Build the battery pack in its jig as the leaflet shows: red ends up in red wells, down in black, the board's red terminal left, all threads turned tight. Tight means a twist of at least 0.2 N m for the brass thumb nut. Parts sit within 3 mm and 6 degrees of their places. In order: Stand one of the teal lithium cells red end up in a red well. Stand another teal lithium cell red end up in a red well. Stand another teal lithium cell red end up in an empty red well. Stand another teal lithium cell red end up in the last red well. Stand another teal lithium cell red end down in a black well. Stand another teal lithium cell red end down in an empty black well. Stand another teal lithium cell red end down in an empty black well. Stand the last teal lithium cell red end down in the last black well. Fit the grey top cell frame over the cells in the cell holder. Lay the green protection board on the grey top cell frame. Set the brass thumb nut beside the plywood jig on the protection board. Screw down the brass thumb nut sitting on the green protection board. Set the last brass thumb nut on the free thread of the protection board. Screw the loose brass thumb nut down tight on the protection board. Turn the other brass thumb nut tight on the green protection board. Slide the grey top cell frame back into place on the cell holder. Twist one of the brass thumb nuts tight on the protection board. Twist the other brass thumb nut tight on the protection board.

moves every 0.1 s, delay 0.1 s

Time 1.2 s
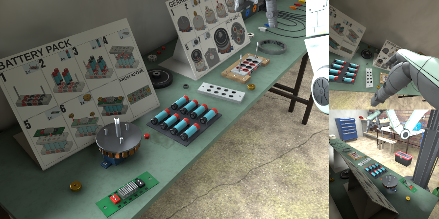C536 R559573462500600500450500586081t520487648i520621650m508553590r487548580e590584389

R486509476500493503500t500510501i500491500
R480512467500491504500t500511500i500491500
R477515461499490506500t500510500i500490500
R476517459498489507500t500510500i500490500
R475517459496488507500t500510500i500489500
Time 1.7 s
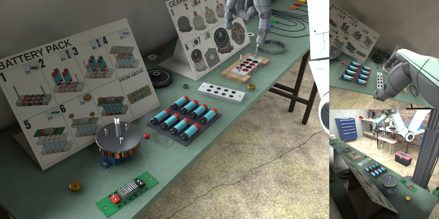C536 R549579446492600499437496578058t520502649i520605650m508553590r487548580e591590377

R475517459495488507500t500511500i500489500
R474517459494488508500t500511500i500489500
R474517458492487509500t500510500i500490500
R475517459491487509500t500510500i500490500
R475518460490488508500t500510500i501489500
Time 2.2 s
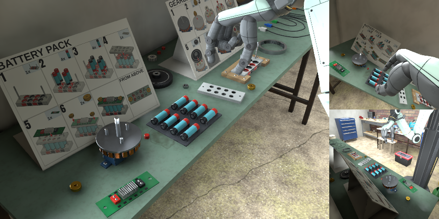C536 R534589422480597485421493561033t520519649i520589650m508553590r487548580e595595359

R474518460489488508500t500510500i500495500
R474518460487488508500t500510500i500495500
R475517461486489508500t500502499i500495499
R475517463486489507500t501511497i502484496m500500497r500500497
R475517463486489506500t500501500i500498500m500499500r500501500
